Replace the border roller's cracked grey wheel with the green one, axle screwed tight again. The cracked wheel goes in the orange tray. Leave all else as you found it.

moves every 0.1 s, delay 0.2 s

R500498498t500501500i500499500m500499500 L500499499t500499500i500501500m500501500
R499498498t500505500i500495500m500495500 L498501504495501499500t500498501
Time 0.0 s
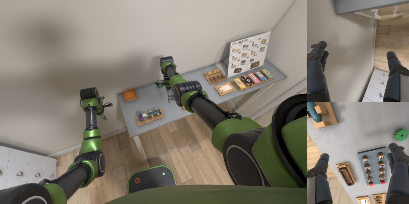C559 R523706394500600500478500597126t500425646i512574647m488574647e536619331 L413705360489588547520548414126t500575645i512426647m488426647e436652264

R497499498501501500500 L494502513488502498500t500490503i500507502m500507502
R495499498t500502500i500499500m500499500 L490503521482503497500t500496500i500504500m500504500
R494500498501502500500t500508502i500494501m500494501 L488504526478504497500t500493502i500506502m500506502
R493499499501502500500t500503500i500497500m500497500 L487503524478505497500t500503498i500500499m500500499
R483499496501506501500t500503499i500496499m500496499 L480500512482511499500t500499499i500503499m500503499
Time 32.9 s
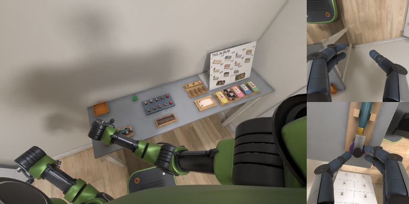C559 R426707315500600499555499417028t500477645i512522646m488522647e517650271 L363699269500600500400500492051t500534645i512467646m488467646e454657227

R500498500501574500500
R500498500501575500500
R501498500501575499500
R501498500500575499500
R502498500500575499500
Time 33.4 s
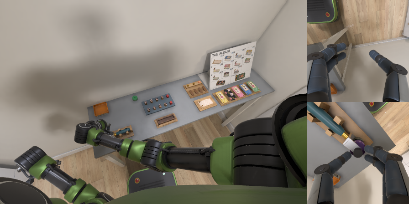C559 R426708316498600500455499410028t500477645i512522646m488522647e503643273 L363699269500600500400500492051t500534645i512467646m488467646e454657227

R502498499499575499500
R502498499499575499500
R502498499499575499500
R502498499499575499500
R503498499498575499500
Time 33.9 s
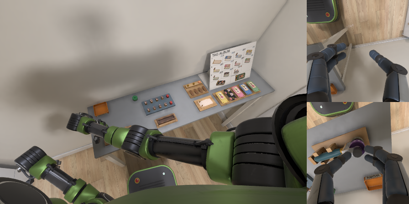C559 R425708316499600501400499497028t500477645i512522646m488522647e486627283 L363699269500600500400500492051t500534645i512467646m488467646e454657227

R503498498498575500500
R502498499498575501500
R502498498499575501500
R502498498499575501500
R502499497499575502500
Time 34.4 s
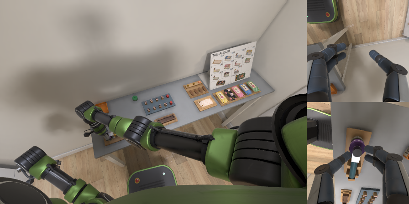C559 R426707316501600502450499586028t500477645i512522646m488522647e488625291 L363699269500600500400500492051t500534645i512467646m488467646e454657226

R501499498499575502500
R501499498499575502500
R500498498499573502500t500504500i500496500m500495500
R500498498499563503500t500511500i500489500m500489500
R500498498500549503500t500505498i500496499m500495498
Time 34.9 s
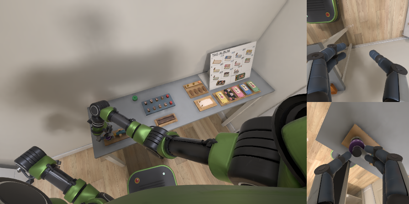C559 R426707316502600500552498585028t500477645i512522646m488522647e505641286 L363699269500600500400500492051t500534645i512467646m488467646e454657227

R500499499500531502500t500501500i500498500m500497500
Rt500502500i500499500m500499500
Rt500507499i500495499m500495499
Rm500494498
Rt500505498m500496499
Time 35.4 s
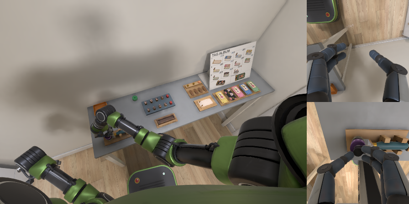C559 R425707315500600499589500545015t500484645i512516646m488515647e515648280 L363699269500600500400500492051t500534645i512467646m488467646e454657227

R502499499501498500500
R502500499501488500500t500503499m500498500
R501500499500474500500t500503499i500497499
R501501500500456500500t500503499m500498499
R500501500500440500500t500503499i500496499m500497499
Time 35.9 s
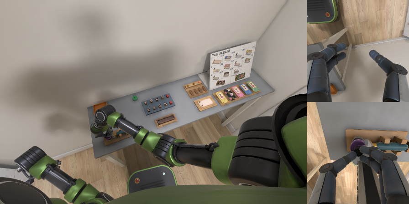C559 R425707315500600500586500550005t500489643i512513645m488510645e515648279 L363699269500600500400500492051t500534645i512467646m488467646e454657227

R500501500500430500500t500503499
R500501499499426500500t500504499i500495499m500496499
R500501499499425499500t500505498i500494498m500495498
R501501498499425499500
R501501498499425499500t500506497i500493497m500494497
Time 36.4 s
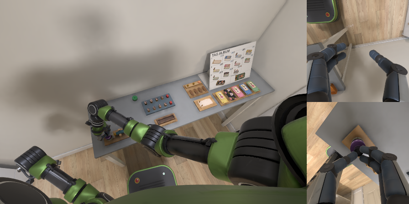C559 R425707316500600501517499599004t500490643i512512646m488510646e502639288 L363699269500600500400500492051t500534645i512467646m488467646e454657227

R501501498499425499500
R501501498499424499500t500508497i500492497m500493497
R502501497499424499500
R502501497500424499500t500510496i500490496m500491496
R502501498500424499500
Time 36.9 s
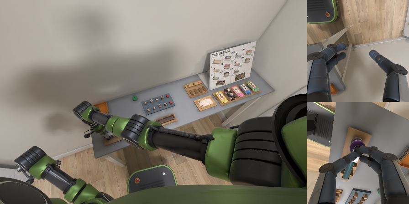C559 R425707316499600501421499562004t500490642i512512646m488510645e485623291 L363699269500600500400500492051t500534645i512467646m488467646e454657227

R502501498501424499500
R502501498501425499500t500512495i500489495m500490495
R503501498501425499500
R503501499501425499500t500514494i500488495m500489495
R503501499501424500500
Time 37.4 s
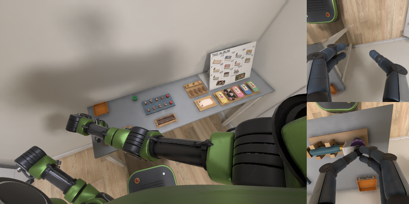C559 R425707316499600499408499460004t500490643i512512645m488510645e487628282 L363699269500600500400500492051t500534645i512467646m488467646e454657227

R503501499502424500500t500515493i500487495m500488495
R503501499502424500500
R502501499502424500500
R502501499501425500500
R502501500501427501500
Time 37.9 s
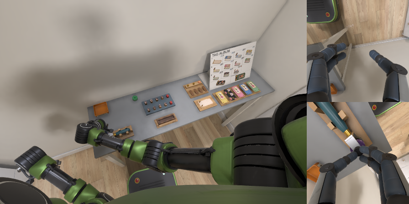C559 R425707316500600499492499400004t500490643i512512646m488510646e504643273 L363699269500600500400500492051t500534645i512467646m488467646e454657227

R502501500501437501500
R502501501501450502500t500514493
R502500501501469502500t500508496i500492496m500494496
R502499500t500496500i500502499m500504499
R501498500500494501500t500488503i500509501m500512501
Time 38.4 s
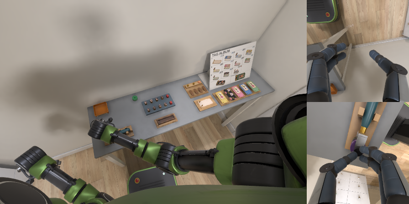C559 R425707316501600499574499432004t500490643i512512646m488510646e517650271 L363699269500600500400500492051t500534645i512467646m488467646e454657227

R501497499t500486503i500511501m500513502
hold
Rt500495501i500504501m500504501
Rt500499500
hold
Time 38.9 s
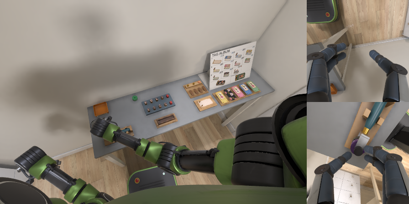C559 R425706316500600500579500439028t500477645i512522646m488521647e519651271 L363699269500600500400500492051t500534645i512467646m488467646e454657227

hold
R502501500500509500500
R503503501501520500500
R503503501501535499500
R503502500500546499500
R501499499500553500500
R500499500501555500500
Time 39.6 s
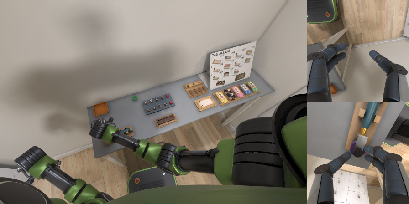C559 R425707316500600500566500425028t500477645i512522647m488522647e517650271 L363699269500600500400500492051t500534645i512467646m488467646e454657227

R500502501501548500500
R501506502501538500500t500504500i500495500m500495500
R501505501501523500500t500509500i500492500m500492500
R501503500t500505499i500495499m500496499
Rt500502500i500497500m500497500
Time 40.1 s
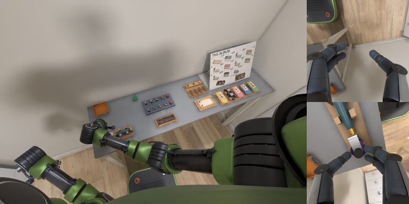C559 R426708316500600500502500400027t500477645i512522647m488521647e508646272 L363699269500600500400500492051t500534645i512467646m488467646e454657227

Rt500505500i500494500m500499500
Rt500506499i500495499m500495499
Rt500509496i500493497m500492497
Rt500509495i500492496m500490496
R501499499500498500500t500510495i500491496m500489496
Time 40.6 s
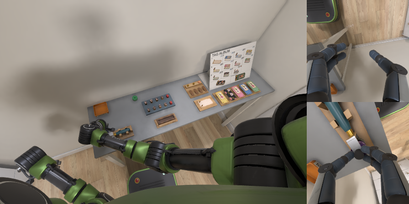C559 R426709317500600500492500400014t500485646i512515647m488517647e506645272 L363699269500600500400500492051t500534645i512467646m488467646e454657227

R501498499500490500500t500511495
R501498499500481500500
R501497498500472500500i500491497
R501496497500468500500t500511496
R501493498500470501500
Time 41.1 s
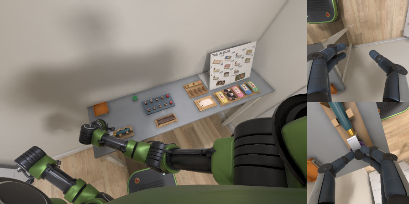C559 R425709316500600500502500400012t500486644i512514646m488515646e508646272 L363699269500600500400500492051t500534645i512467646m488467646e454657227

R501492499500476501500
hold
R501496499500493500500
hold
hold
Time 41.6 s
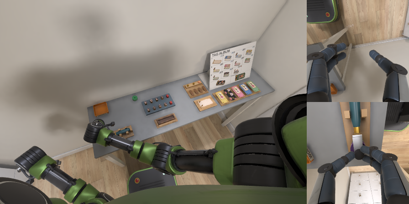C559 R425707316500600500539500408012t500486644i512514646m488515646e513649271 L363699269500600500400500492051t500534645i512467646m488467646e454657227

R501499499500500501500
hold
hold
R501493499
R501486499
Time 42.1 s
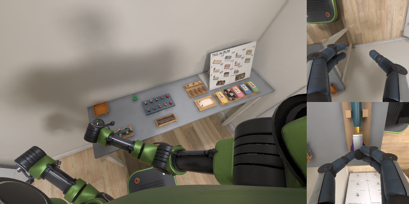C559 R425707316500600500541500409012t500486644i512514646m488515646e514649271 L363699269500600500400500492051t500534645i512467646m488467646e454657227

R501479499
R501475499
R501474499
R501473499
R501471500500501500500
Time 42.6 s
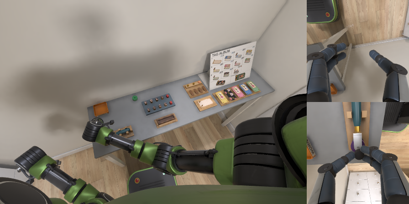C559 R425701316500600500540500409012t500486644i512514646m488515646e514649271 L363699269500600500400500492051t500534645i512467646m488467646e454657227

R501468500500503500500
R501460500500505499500
R501452499500507499500
R501445499500509500500
R501443499500509500500t500511496i500490496m500488496
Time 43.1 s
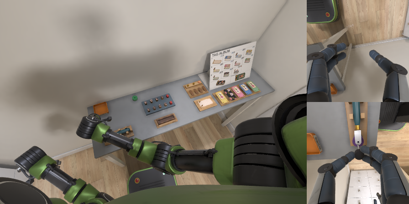C559 R425689316500600500538500407012t500486644i512514646m488515646e512648271 L363699269500600500400500492051t500534645i512467646m488467646e454657227

R502442499500509500500t500513495i500488495m500487495
R502442499500509499500t500515493i500487494m500486494
R502443499500509499500m500486494
R502443499500509500500
R505444502500509500500t500515494
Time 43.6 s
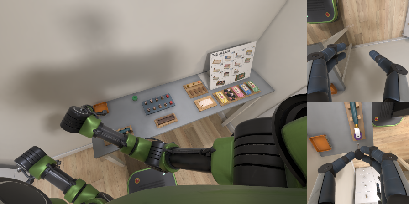C559 R425665316500600500526500403011t500486644i512513646m488515646e505644273 L363699269500600500400500492051t500534645i512467646m488467646e454657227

R512446506500510500500
R525456514500510499500
R538467522500510499500
R550481529500510500500
R557491533500511500500 L503498500
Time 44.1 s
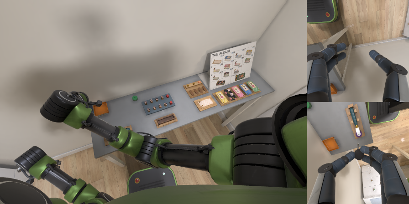C559 R428643318500600500513500401011t500486644i512513646m488515646e497638277 L363699269500600500400500492051t500534645i512467646m488467646e454657227

R560497535500511500500 L507495504500503500500
R561499536500511499500 L514491509500506500500
R561499536500511499500 L525483517500511500500
R561500536500512499500 L536477524500515500500
R561500536500512499500 L544471531500518500500
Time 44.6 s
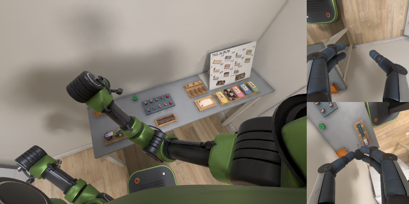C559 R450638332499600500497500400011t500486644i512513646m488515646e505642283 L365698270500600500400500495051t500534645i512467646m488467646e454657226

R562500537500512500500 L549468534500520500500
R561499537500511500500 L551466536500521500500
R561499536501511500500 L552466537501522500500
R561499536501511499500 L552465537501522499500
R561499536501511499500 L552466537501522499500
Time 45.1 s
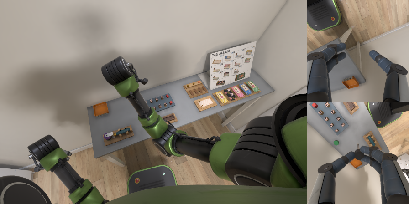C559 R475638348499600500480500402011t500486644i512513646m488515646e516645290 L381687283499600499402500520051t500534645i512467646m488467646e456656219

R561500536500511499500 L551465537500522499500
R561500536500511499500 L551466537500523499500
R561500536500512500500 L552466537500523499500
R560499536501512500500 L552466537501522499500
R558499534501511500500 L550467536501521499500
